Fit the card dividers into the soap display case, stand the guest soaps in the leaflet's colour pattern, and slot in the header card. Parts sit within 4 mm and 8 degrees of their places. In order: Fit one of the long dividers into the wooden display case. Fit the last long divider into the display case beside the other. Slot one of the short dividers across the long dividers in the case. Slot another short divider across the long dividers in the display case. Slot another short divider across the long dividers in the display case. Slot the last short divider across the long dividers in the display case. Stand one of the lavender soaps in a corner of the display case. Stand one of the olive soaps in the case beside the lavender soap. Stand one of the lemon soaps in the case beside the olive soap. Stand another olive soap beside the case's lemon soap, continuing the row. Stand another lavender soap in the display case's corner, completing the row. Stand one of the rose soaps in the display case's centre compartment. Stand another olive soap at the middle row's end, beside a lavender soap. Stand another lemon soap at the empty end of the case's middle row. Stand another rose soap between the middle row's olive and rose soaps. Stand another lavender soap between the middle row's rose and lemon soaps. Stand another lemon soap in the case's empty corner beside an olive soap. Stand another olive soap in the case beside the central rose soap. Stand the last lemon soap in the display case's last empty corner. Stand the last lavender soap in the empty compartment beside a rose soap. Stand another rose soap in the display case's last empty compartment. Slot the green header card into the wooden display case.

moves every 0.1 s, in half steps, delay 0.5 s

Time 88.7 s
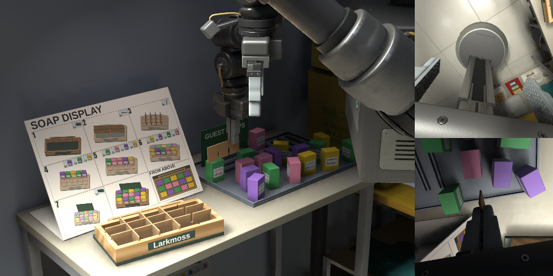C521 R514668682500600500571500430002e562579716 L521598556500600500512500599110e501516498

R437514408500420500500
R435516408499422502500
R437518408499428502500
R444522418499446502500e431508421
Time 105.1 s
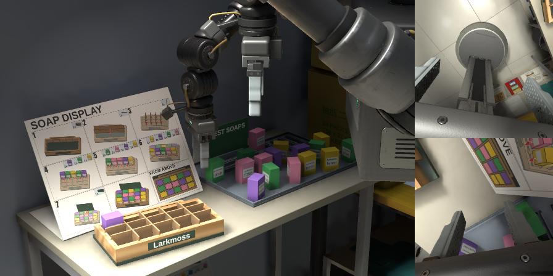C521 R495678677500600500462500593051e536574703 L521599556500600500512500599110e501515498

R501504503
R498500499502500501500
hold
hold
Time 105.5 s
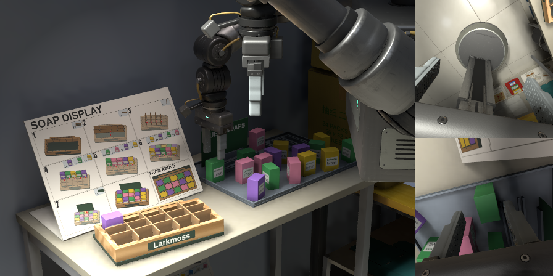C521 R503682695500600499438500579051e551578712 L521598556500600500512500599110e501516497

R499504497500500500495
R497508496
R497516496
R498520499
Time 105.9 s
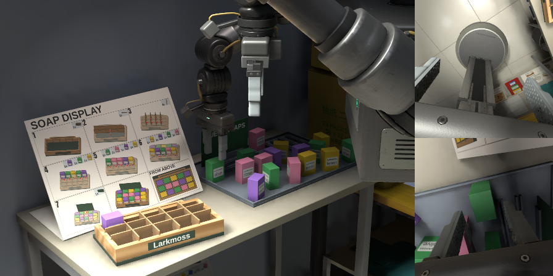C521 R504683696500600500438500578051e552579712 L521598556500600500512500599110e501516498

R500522500
R500520500
R500512500
R500506500500500500497
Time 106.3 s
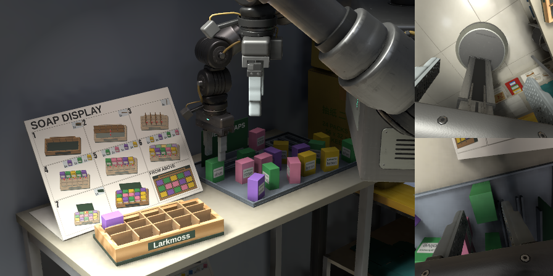C521 R503684696500600500438500578046e552579712 L521598556500600500512500599110e501516498

R500500500
hold
hold
hold
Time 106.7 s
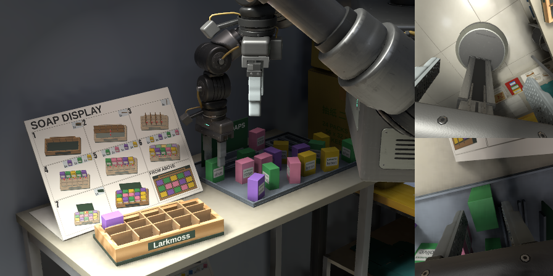C521 R503688696500600500438500578046e550581711 L521598556500600500512500599110e501516498

hold
R500500500500500500495
hold
R500500500500500500495
R501500498500500500495
R501500498500500500495
R500498500500500500495
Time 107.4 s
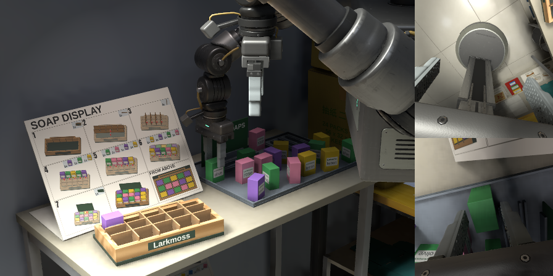C521 R503688696500600500438500578043e550582711 L521598556500600500512500599110e501516498

R500498500500500500495
hold
R500492500500500500495
R500476500
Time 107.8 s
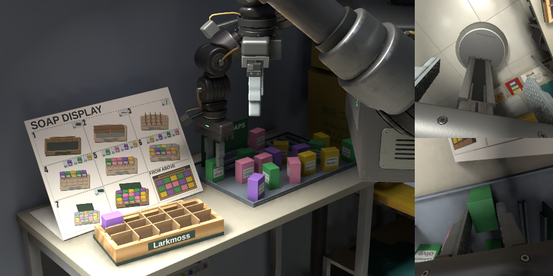C521 R503688696500600500438500578031e550582711 L521598556500600500512500599110e501516498

R501456498
R501442498
R497440488
R488448465500502500500
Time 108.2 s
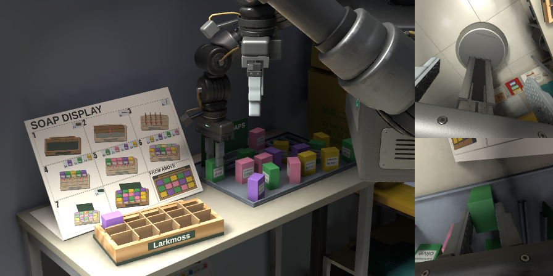C521 R503688696500600500438500578029e550582711 L521598556500600500512500599110e501516498

R477462432
R464472399501506498500e434484467
R452478371501508498500e408484450
R447482360500510500500
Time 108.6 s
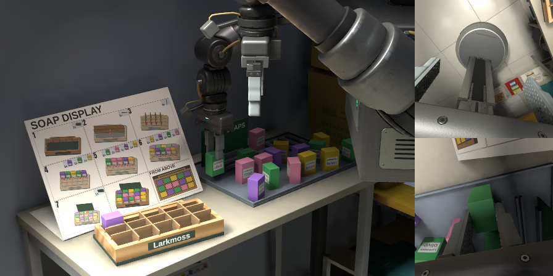C521 R503681696500600500438500578029e553579713 L521598556500600500512500599110e501516498

R442484360498508499500
R437488362498508499500
R426486370500510500500
R417488375499510502500
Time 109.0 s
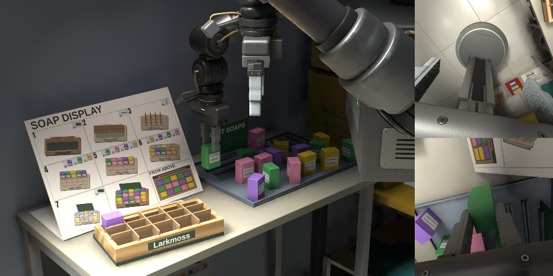C521 R500673685499600500439500580029e547575710 L521598556500600500512500599110e501516498

R406488381499508502500e411494389
R397486390499508502500
R393488399500508500500
R399494410502508501500
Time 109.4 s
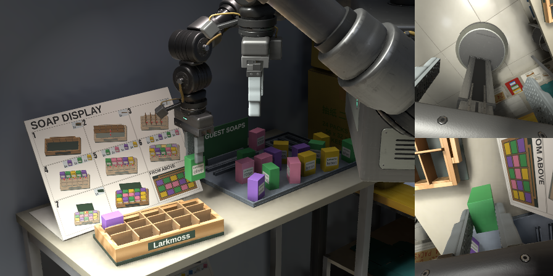C521 R487670655500600500445500583029e523574692 L521598556500600500512500599110e501516498

R419504429
R444512454501502503500
R473514478
R491508496
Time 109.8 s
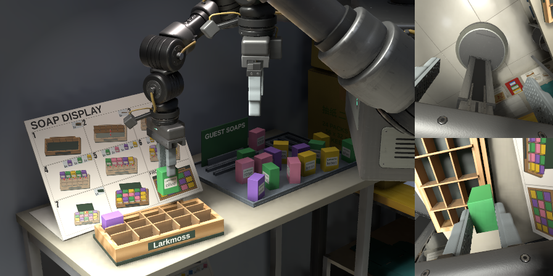C521 R471668635500600500449500586029e510573675 L521598556500600500512500599110e501515498

hold
R501500503
hold
R500502500
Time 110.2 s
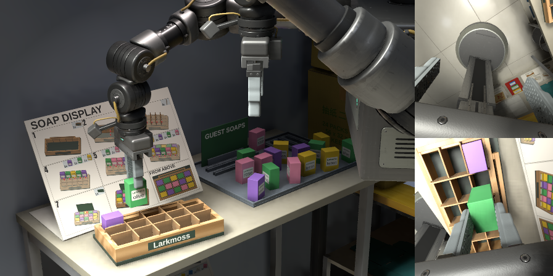C521 R455668620501600500453500588029e500575654 L521599556500600500512500599110e501515498

R500510500
R499524502
R499544502
R499560502
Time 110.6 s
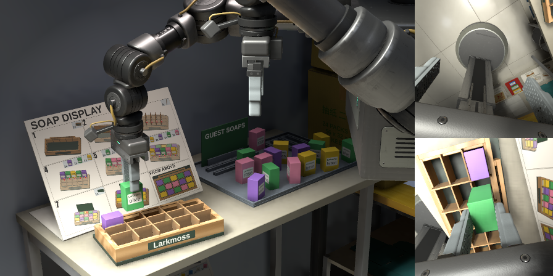C521 R454669620500600500453500588029e500576652 L521598556500600500512500599110e501515498

R500562500
R500556500
R499542497
R501530498
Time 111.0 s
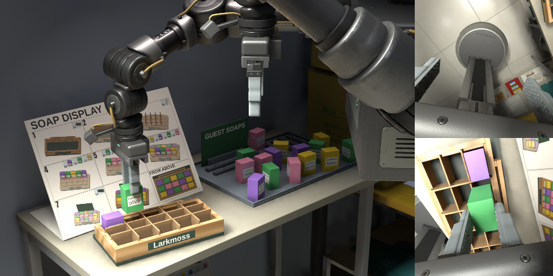C521 R454671620500600500453500588029e500578652 L521598556500600500512500599110e501515498

R500516500
hold
hold
R500500500500500500514
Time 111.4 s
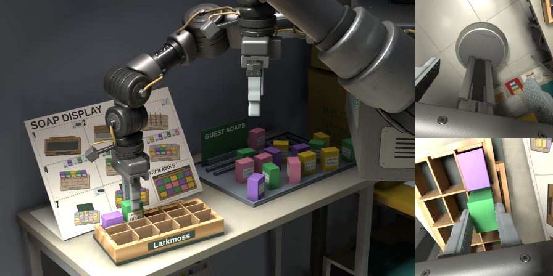C521 R454684620500600500453500588029e500587649 L521598556500600500512500599110e501515498

hold
hold
hold
R502498501
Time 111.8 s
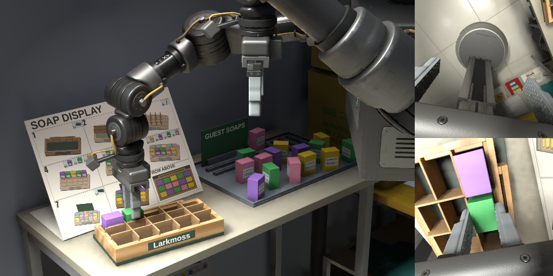C521 R454687620500600500453500588029e500588648 L521598556500600500512500599110e501515498

R502486501
R502470501
R512456508
R530452521
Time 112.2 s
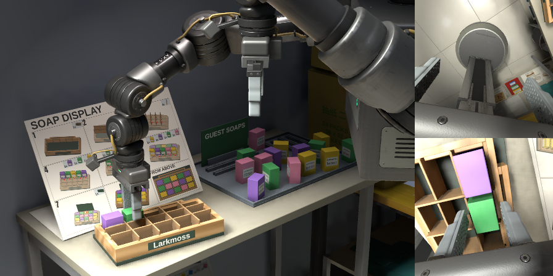C521 R454687620500600500453500588043e500588648 L521598556500600500512500599110e501515498

R559458543
R587470563
R608484580
R617496584499498497500e565486619
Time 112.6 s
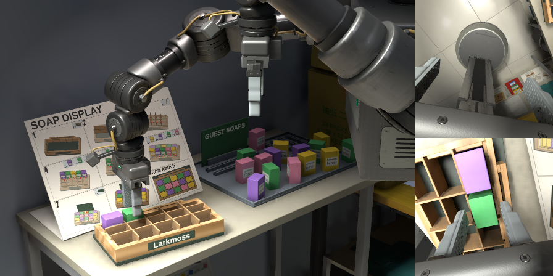C521 R454683620500600500453500588043e500587649 L521598556500600500512500599110e501515498

R621502586
R619502585499496497500
R621504586
R621504586
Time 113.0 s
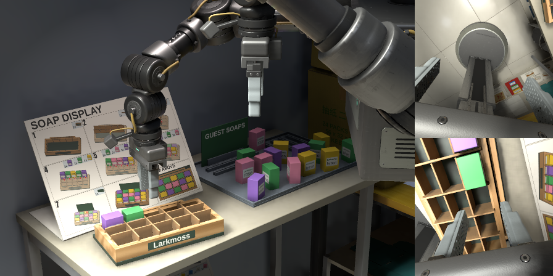C521 R469676631499600501453499588043e507580670 L521598556500600500512500599110e501515498

R623506587501498498500
R621504586
R621504586500496500500
R619504585e634494572
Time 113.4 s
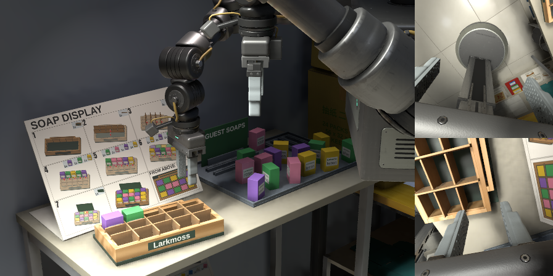C521 R488676645500600500451500587043e518579686 L521598556500600500512500599110e501516498

R619504585e644496561
R616504583499498497500
R617504586
R618504587500496500500
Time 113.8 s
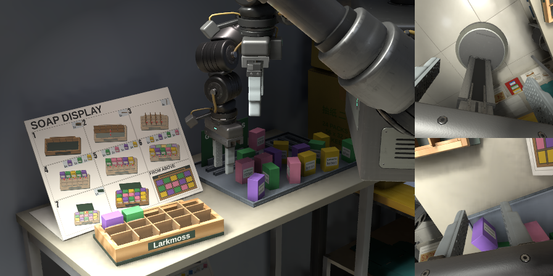C521 R511677662500600500450499587043e538579705 L521598556500600500512500599110e501516498

R621504586
R619506585
R607510577
R594514568501498498500
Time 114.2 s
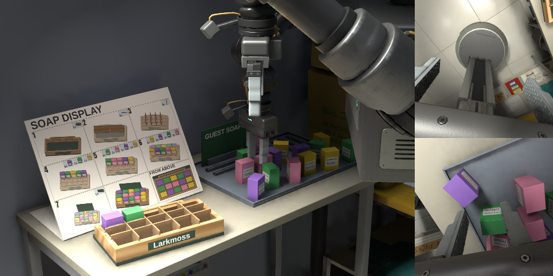C521 R534677678500600500448500586043e566579717 L521598556500600500512500599110e501516498

R567518549e580502480
R541520530e546508486
R516514514e518504495
hold
